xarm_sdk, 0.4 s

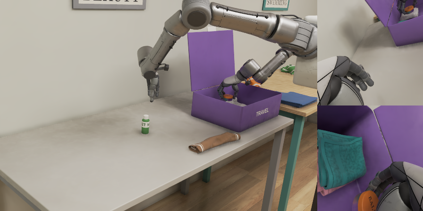R 598 -173 100, 17 -36 -92, 88 47 -2, 49, tips 13 19 134, 25 84 135, 7 85 136, -11 79 132. L 642 397 185, -5 -4 -100, -61 79 0, 66, tips 12 -10 134, 25 -92 135, 7 -92 135, -11 -93 131. Base. Camera -479 1556 667, 65 -69 -31, -71 -70 7
right.set_servo_cartesian([597.7, -173.4, 100.0, -178.6, 23.3, 118.5])
right.set_gripper_position(402)
right.move_thumb(13.4, 18.9, 134.0)
right.move_index(24.7, 83.5, 135.2)
right.move_middle(6.6, 84.9, 135.5)
right.move_ring(-11.3, 79.0, 131.5)
left.set_servo_cartesian([642.3, 396.8, 185.0, -179.9, -3.7, -142.6])
left.set_gripper_position(540)
left.move_thumb(11.9, -9.8, 134.4)
left.move_index(25.0, -91.6, 135.5)
left.move_middle(6.7, -92.2, 135.2)
left.move_ring(-11.3, -92.6, 131.4)
base.move(0.0, 0.0, 0.0)

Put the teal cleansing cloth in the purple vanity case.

right.set_servo_cartesian([605.6, -176.6, 88.1, -175.3, 23.0, 131.6])
right.set_gripper_position(281)
right.move_thumb(11.4, 35.9, 131.0)
right.move_index(24.2, 73.4, 133.3)
right.move_middle(7.1, 79.1, 134.5)
right.move_ring(-11.3, 79.2, 131.5)
left.set_servo_cartesian([652.3, 413.8, 162.3, -179.9, -3.6, -142.6])
left.set_gripper_position(544)
left.move_thumb(12.0, -9.5, 134.4)
left.move_index(24.9, -92.4, 135.5)
left.move_middle(6.6, -92.4, 135.2)
left.move_ring(-11.2, -92.8, 131.4)
base.move(0.0, 0.1, 0.0)
